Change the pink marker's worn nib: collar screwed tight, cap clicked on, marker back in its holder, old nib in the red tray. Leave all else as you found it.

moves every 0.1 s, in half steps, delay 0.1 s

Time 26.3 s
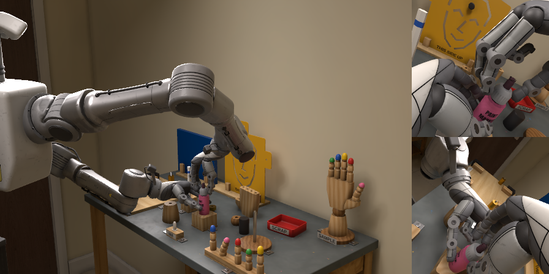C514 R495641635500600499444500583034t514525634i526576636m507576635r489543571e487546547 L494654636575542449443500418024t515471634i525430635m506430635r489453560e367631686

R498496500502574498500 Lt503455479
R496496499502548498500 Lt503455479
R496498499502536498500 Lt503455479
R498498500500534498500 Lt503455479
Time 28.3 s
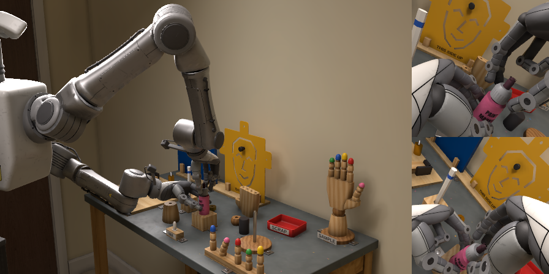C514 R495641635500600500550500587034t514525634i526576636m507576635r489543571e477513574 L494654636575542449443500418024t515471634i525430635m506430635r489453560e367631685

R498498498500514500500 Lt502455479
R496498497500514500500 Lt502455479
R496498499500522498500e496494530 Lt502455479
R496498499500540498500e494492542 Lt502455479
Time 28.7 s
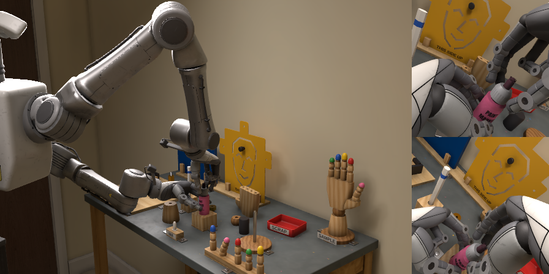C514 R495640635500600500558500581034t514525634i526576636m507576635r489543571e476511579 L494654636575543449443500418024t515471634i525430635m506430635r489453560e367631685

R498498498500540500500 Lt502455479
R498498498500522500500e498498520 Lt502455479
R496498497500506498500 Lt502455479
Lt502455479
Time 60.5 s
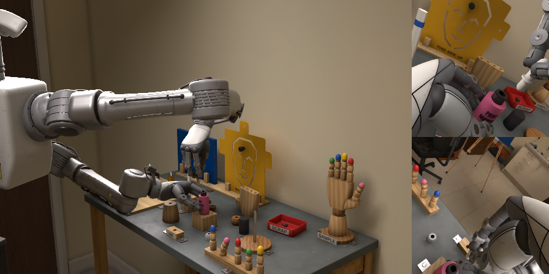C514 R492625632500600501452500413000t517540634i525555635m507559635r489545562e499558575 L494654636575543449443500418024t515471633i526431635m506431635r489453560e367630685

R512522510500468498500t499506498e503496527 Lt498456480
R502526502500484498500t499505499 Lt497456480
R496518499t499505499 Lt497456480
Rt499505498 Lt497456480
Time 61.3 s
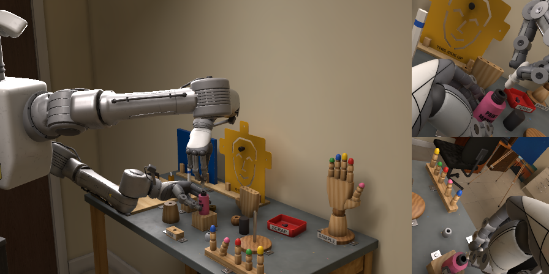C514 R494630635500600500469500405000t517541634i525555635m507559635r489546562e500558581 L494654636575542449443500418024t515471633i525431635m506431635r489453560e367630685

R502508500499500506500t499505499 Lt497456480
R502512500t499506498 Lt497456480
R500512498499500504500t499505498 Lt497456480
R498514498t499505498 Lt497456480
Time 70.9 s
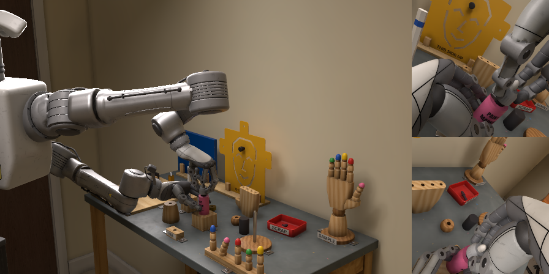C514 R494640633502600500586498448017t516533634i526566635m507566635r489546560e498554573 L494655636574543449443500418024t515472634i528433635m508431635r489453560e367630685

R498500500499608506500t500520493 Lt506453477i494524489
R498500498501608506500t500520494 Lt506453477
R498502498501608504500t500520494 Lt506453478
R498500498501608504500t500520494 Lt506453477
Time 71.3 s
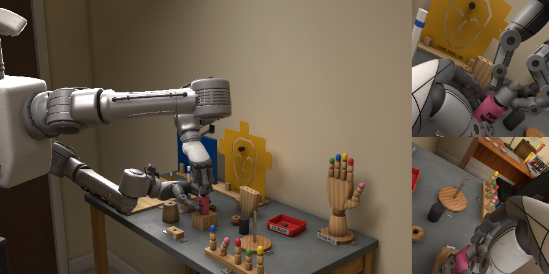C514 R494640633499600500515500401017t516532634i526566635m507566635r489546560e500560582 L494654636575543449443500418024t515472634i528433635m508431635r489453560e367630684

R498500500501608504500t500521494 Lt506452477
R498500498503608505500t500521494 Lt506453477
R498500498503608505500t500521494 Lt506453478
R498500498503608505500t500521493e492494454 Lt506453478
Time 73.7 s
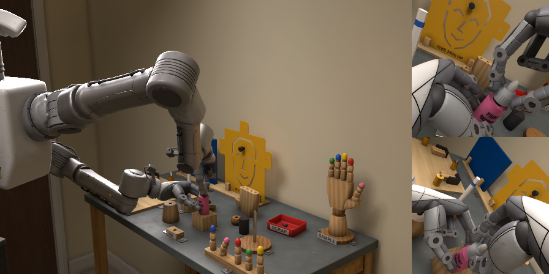C514 R494640634505600506514493599017t516533634i526566635m507567635r489546560e478540536 L494654636575542449443500418024t515472634i525432635m508431635r489453560e367630685

R498498500500500500500t498514496i499493498m500493498 Lt508452477i498524490
Rt499504499i500498499m500498499 Lt508452477
R498498498500502500500t500499500i499500500m500500499 Lt508452477
Rt500499500i500501500m500501500 Lt508452477
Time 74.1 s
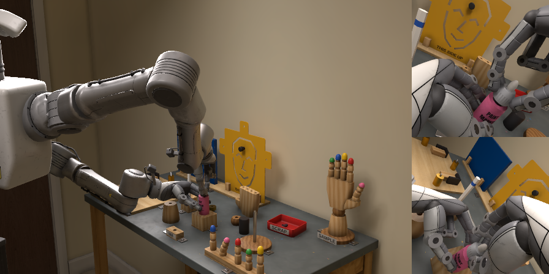C514 R494640634505600506514493599018t516532634i526567635m507567635r489546560e478540536 L494655636575542449443500418024t515472634i527432635m508431635r489453560e367630685

Rt500499500 Lt508452477i495525489
R498498500500502500500t500499500i500501500m500501500 Lt509452477
R496498499t500497500i500503500m500503500 Lt509452477
R496498499500494500500t499494500i500508500m500507500r500499504
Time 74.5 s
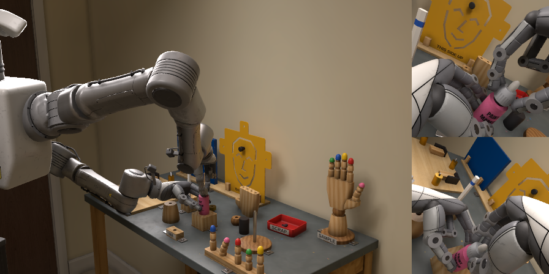C514 R494641633505600506516493599022t515530634i526568635m507569635r489546560e478540536 L494655636574543449443500418024t515472634i528433635m508431635r489453560e367630685

R498496500498488500500i500507500r500497506
R498498500498486500500t500497500r500498508
R496498499500486500500r500499506
R498496500500486500500r500500505
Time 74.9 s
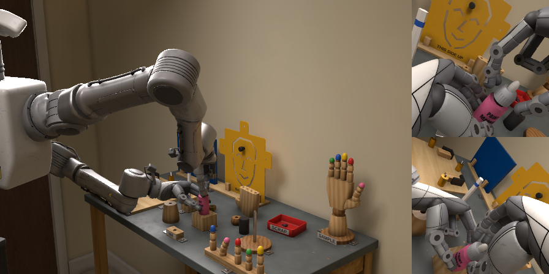C514 R494641633505600506508494600034t514525634i526576635m507575635r489544567e479539537 L494654636574543449443500418024t515472634i529433635m508431635r489453560e367630685

R498496500498486502500
R498498500498486502500
R498498500500486500500
R498496500500486500500
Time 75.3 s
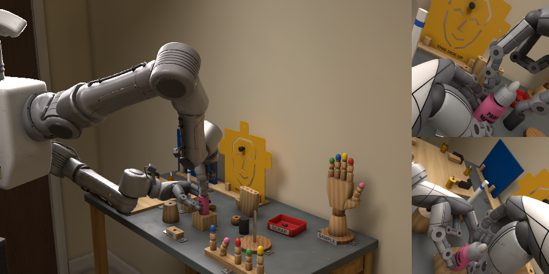C514 R495641633503600505497495600034t514525634i526576635m507576635r489544571e480536541 L494654636574543449443500418024t515472634i529433635m508431635r489453560e367630685

R498498500500484500500e507480528
R496498499500484500500
R494498499500482500500
R496496499498482500500
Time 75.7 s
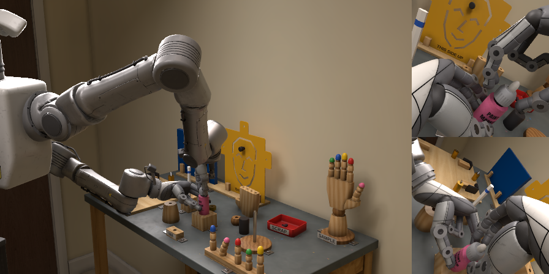C514 R495640634502600506484495599034t514525634i526576635m507576635r489544571e481531547 L494654636574543449443500418024t515472634i529433635m508431635r489453560e367630685

R496500497498484500500
R496498499500484500500e507510507 Lt511452477i493526489
R496498497500484500500 Lt511452477
R496498497500482500500 Lt511452476i492526488
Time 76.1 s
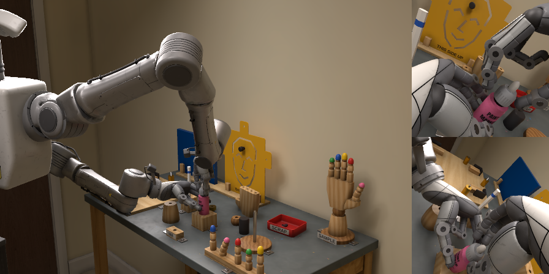C514 R494640634502600505473496596034t514525634i526576635m507576635r489544571e482531549 L494654636574543449443499418024t515472634i531433635m508431635r489453560e367630685

R496496497500482502500e510518502 Lt512452476i489526487
R496496497500484502500 Lt512452476i490526488
R496496497498484500500e509524496 Lt512452476i495526489
R494496499500478500500 Lt512452476i492526488
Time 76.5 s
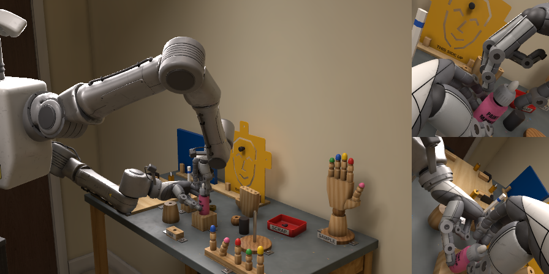C514 R494640634501600504460496592034t514525634i526576635m507576635r489544571e483534549 L494655636575543449443500418024t515472634i532433635m508432635r489453560e367630685

R494494499500464500500 Lt512452476i489526487
R499496496498456500500e519630453 Lt512452476i495526489e503500496
R499498496496454499500e524658450 Lt512452476i496525489
R501502492494452499500 Lt512452476i494526489
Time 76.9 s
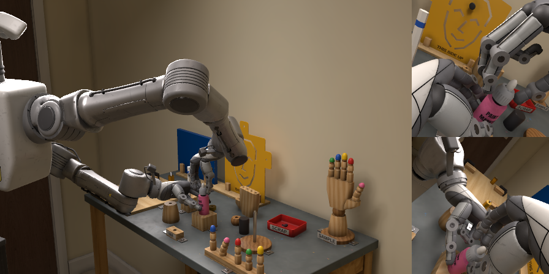C514 R494639635501600505439497579034t514525634i526576635m507576635r489544571e485545545 L494654636575542449443500418024t515472634i527432635m507431635r489453560e367631685

R497502495494432501500 Lt512452476
R495494503494408499500 Lt512452476i498525490
R495494505496394497500 Lt512452476i503522491m499520491
R495494503498392500500 Lt512453476i503523491
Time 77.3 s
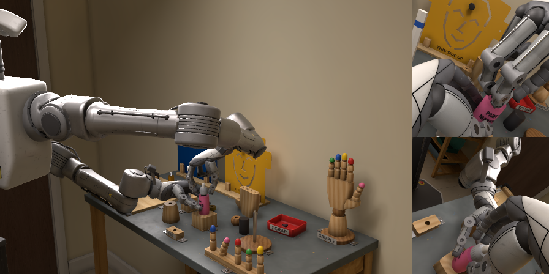C514 R495640633500600501407500536034t514525634i526576635m507576635r489544571e491569548 L494654636575542449443500418024t515471634i521431635m507431635r489453560e367630685

R494496501498392500500 Lt511453477i499525490
R494496501498392500500 Lt511453476
R495494503498392498500e523492586 Lt511453476i498525489
R495494503498390500500e521452581 Lt511453476
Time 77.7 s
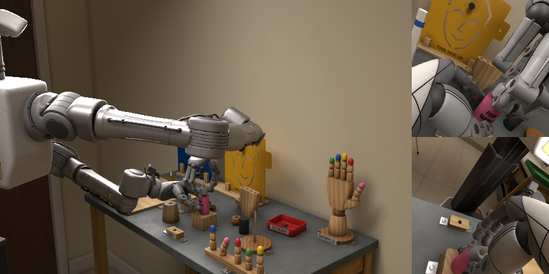C514 R494641633500600501408500461034t514525634i526576635m507576635r489544571e497580564 L494655636575542449443500418024t515471634i523431635m507431635r489453560e367630685

R496494501498392500500e517434570
R494494499498392500500e511434559 Le504500499
R496494497498392500500e505444548
R496494497500392500500e502452535
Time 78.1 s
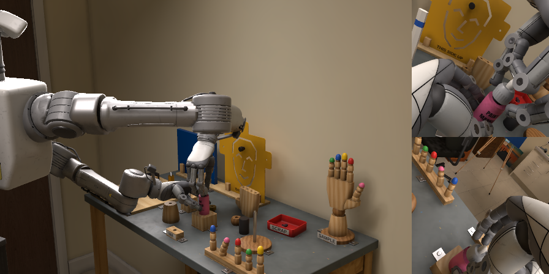C514 R495640633500600500463501407034t514525634i526576635m507576635r489544571e500568578 L494654636575542449443500418024t515471634i524431635m507431635r489453560e367631685

R496496499500392500500
R496496499500392500500
R496496499498394500500
R496496499498394500500
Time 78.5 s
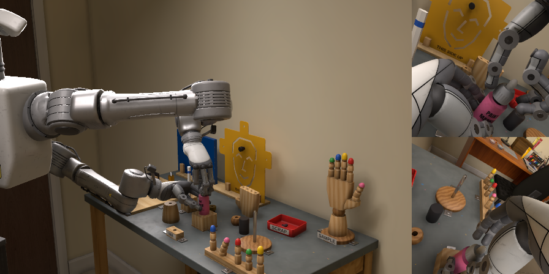C514 R495640633500600500547500412034t514525634i526576635m507576635r489544571e500559580 L494654636575542449443500418024t515471634i524431635m507431635r489453560e367630685

R496498501500394498500
R496498499500394498500
R496498499500394500500
R496496499500394500500
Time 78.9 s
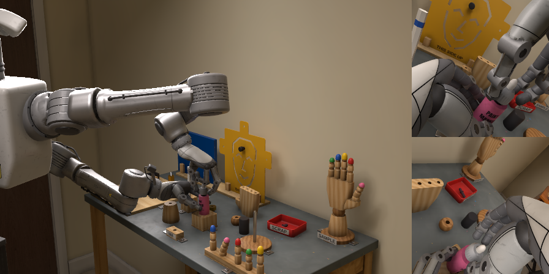C514 R495640634500600500592499461034t514525634i526576635m507576635r489544571e498555573 L494654636575542449443500418024t515471634i524431635m507431635r489453560e367630685

R496496499502394500500
R496496499502392500500
R496496499502394500500
R494496499502396502500
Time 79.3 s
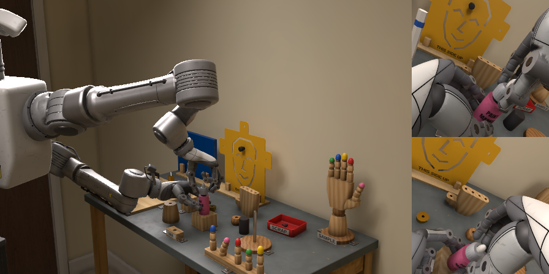C514 R495640634501600499589500546034t514525634i526576635m507576635r489544571e488542551 L494654636575542449443500418024t515471634i524431635m507431635r489453560e367630685

R494498497502412502500
R498496498504432503500
R500496500504462503500
R500496502504486501500
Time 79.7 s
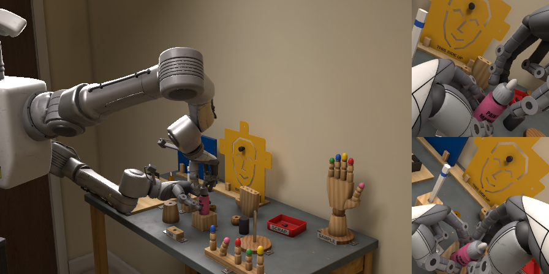C514 R495640634501600499556501583034t514525634i526576635m507576635r489544571e483538544 L494654636575542449443500418024t515471634i524431635m507431635r489453560e367630685

hold
hold
Rt500502500i500499500m500499500
R498498500502504502500t501505500i500496500m500496500
hold
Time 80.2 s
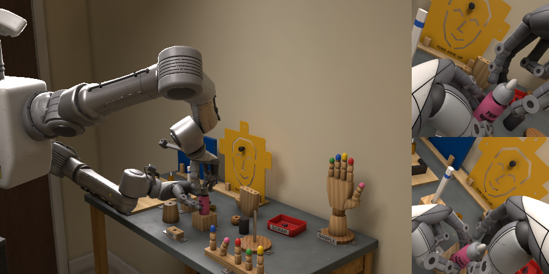C514 R495640634500600500554500584034t514526634i526576635m507576635r489544571e482537543 L494654636575542449443500418024t515471634i524431635m507431635r489453560e367630685

R498496500500504500500t501504500i500496500m500496500
Rt501504500i500496500m500496500 Lt509453477i498524490
R496496501500502500500i500496500m500496500
R496498501500502500500t501504500i500496500m500496500
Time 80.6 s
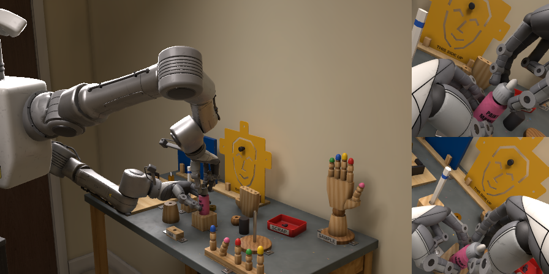C514 R495640634500600500556500583022t515531634i526570635m507570635r489544571e482537543 L494654636575542449443500418024t515471634i523431635m507431635r489453560e367630685

R496498499500506500500t500499500i500495500m500496500
R496500499500526502500t500501500i499500500m500499500
R496500499500552502500t501510497i499496498m500497498r500500499
R498498500498582500500t502520494i498493498m500493497r500500497
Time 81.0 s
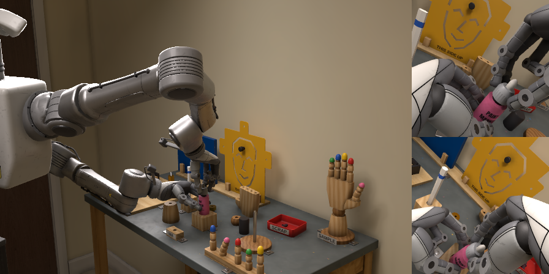C514 R495640634499600500563500578020t515531634i526567636m507568636r489544571e483537544 L494654636575542449443500418024t515471634i523431635m507431635r489453560e367630685

R498498500498602498500t503525491i498489496m499489495
R498498500498612498500t502523492r500500497
R498498500498614500500t502523492i498488496r500500497e551556597 Lt508453477m499521490
R496498499498614500500t502522492r500500497 Lt508453477
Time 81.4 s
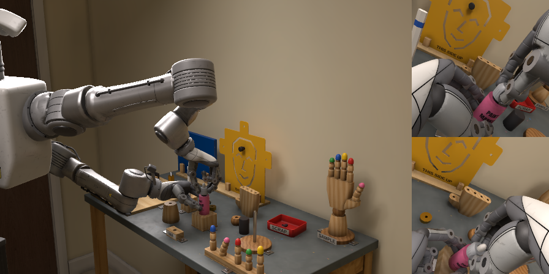C514 R495640634499600501598501521017t516534634i525568635m506567635r489544568e491546555 L494654636575542449443500418024t515471634i523431635m507431635r489453560e367630685

R496498499496614499500t502522493r500501497 Lt508453477
R496498499496614499500t502523492r500501497 Lt508453477
R496498497496616501500t502523492r500501497e519538573 Lt508453477
R496498497496614501500t501523492r500501497 Lt508453477
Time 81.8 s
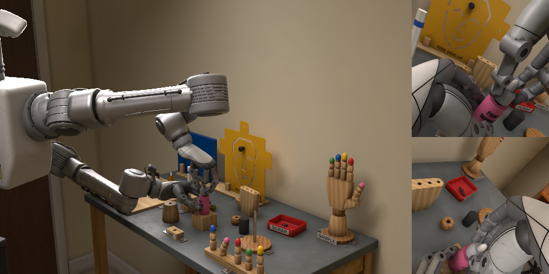C514 R495640634499600502582502443017t516534634i525567635m506567635r489545564e498556574 L494654636575543449443500418024t515471634i523431635m508431635r489453560e367630685

R496498497496614501500t501522492 Lt508453477
R496500497498614502500t501522492r500501498 Lt508453477
R496500497498614500500t501522492r500501499 Lt508453477
R496498497498612500500t501522492 Lt508453477
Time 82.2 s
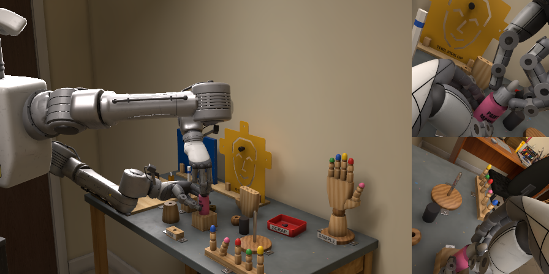C514 R495640634499600501503501400017t516534634i525567635m506567635r489546561e500563582 L494654636575542449443500418024t515471634i524431635m508431635r489453560e367630684

R496498499500612502500t501522492 Lt508453477
R496498497500614502500t501522492 Lt508453477i499523491
R496498497500614502500t501522492e492492454 Lt508453477
R496498497500614502500t500523492 Lt508453477
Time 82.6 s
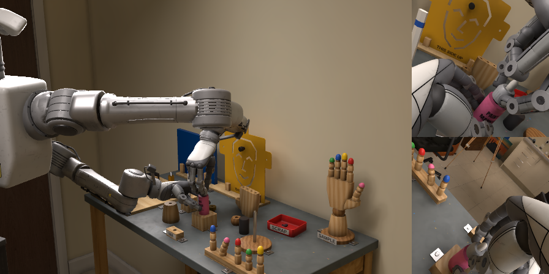C514 R494640634500600500436500423017t516534634i525567635m506567635r489546560e500565577 L494654636575543449443500418024t515472634i524431635m508431635r489453560e367630685

R496498499502614500500t500523492 Lt508453477i496522491m497522490
R496498499502614500500t500522492 Lt508453477
R496498499502614500500t500522492 Lt508453477
R496498499502614502500t500522492 Lt508453477m498521490
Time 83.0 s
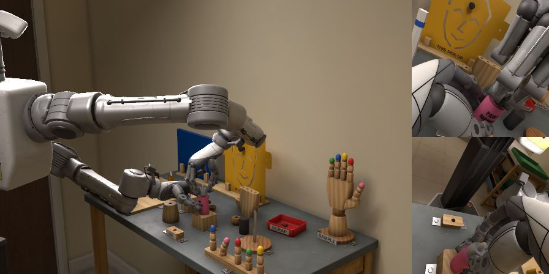C514 R494641634500600500400500495017t516534634i525567635m506567635r489546560e497561564 L494654636574543449443500418024t515471634i525431635m508431635r489453560e367631686

R496498499502612500500t500522492 Lt508453477
R496498499502614500500t500523492 Lt508453477
R496496499502614500500t500523492 Lt508453477
R498498500502614498500t500523492 Lt508453477
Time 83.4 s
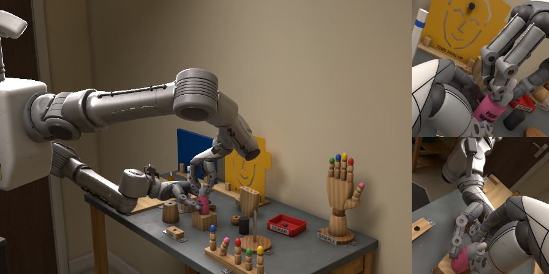C514 R494641634499600499429500570017t516534634i525567635m506567634r489546560e489549550 L494654636575542449443500418024t515471634i525431635m507431635r489453560e367631686

R498498500502610498500t499522492 Lt508453477
R498496498502588498500t499522492 Lt508453477
R496496497500562498500t499522492 Lt508453477
R496498501500542498500t499522492 Lt508453477
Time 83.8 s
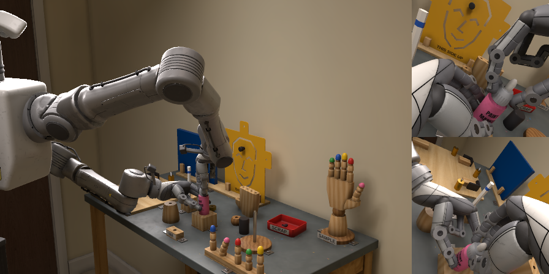C514 R495641634498600500496500600017t516534634i525567635m506567634r489546560e482537543 L494654636575542449443500418024t515471634i525431635m507431635r489453560e367631685

Rt499522492 Lt508453477
Rt499522492 Lt508453477
Rt499522492 Lt508453477
Rt499522492 Lt508453477
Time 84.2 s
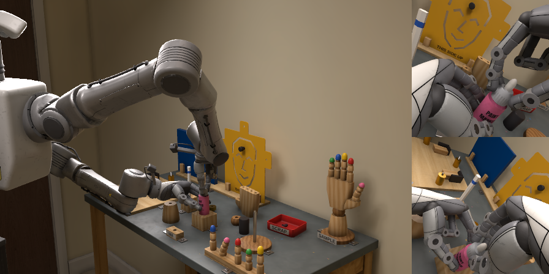C514 R494641634499600500515500599017t516534634i525567635m506567634r489546560e481534544 L494654636575542449443500418024t515471634i525431635m507431635r489453560e367631685

R498498500500502500500t499513496i499494498m500495498 Lt508453477
Rt500501500i500499500m500499500 Lt508453477
Rt500499500i500501500m500501500 Lt508453477
R496496499500502498500 Lt508453477
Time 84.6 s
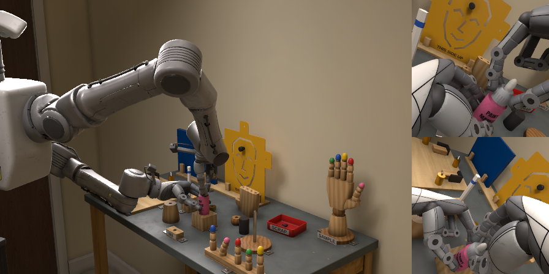C514 R495641634499600500515500599019t516532634i526568635m506567635r489546560e481534545 L494654636575542449443500418024t515471634i525431635m507431635r489453560e367631685

Rt500500499i500501500m500501500 Lt508453477
R496498499500502500500i500501500m500501500 Lt508453477
R498498500500494500500t499496500i500505500m500505500 Lt508453477
R498498500500480500500t499494500i500506500m500508500r500498505 Lt508453477
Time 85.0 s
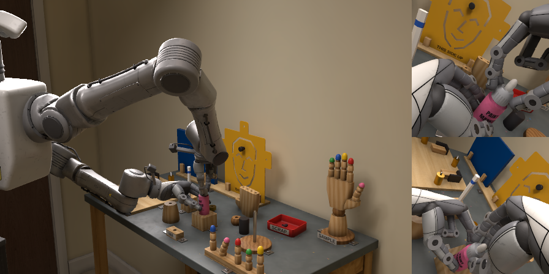C514 R494641634499600500516500599021t515531634i526569635m506569635r489546560e481534545 L494654636575542449443500418024t515471634i525431635m507431635r489453560e367631685

R498498500500470500500m501506500r500499506 Lt508453477
R496498499500458500500r500499506 Lt508453477
R496498499500432500500i500501500r500499506 Lt508453477
R498498502502406498500 Lt508453477
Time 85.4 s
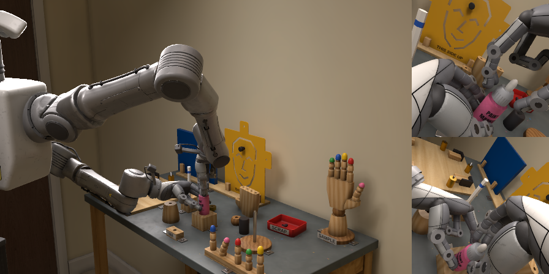C514 R494641634499600500496500600033t514525634i526575635m507576635r489545566e482537543 L494654636575542449443500418024t515471634i525431635m507431635r489453560e367631685

R498498500502394498500r500499504 Lt508453477
R498498498500392500500e544562547 Lt508453477
R496498497498390500500 Lt508453477
R496498499498390500500 Lt508453477
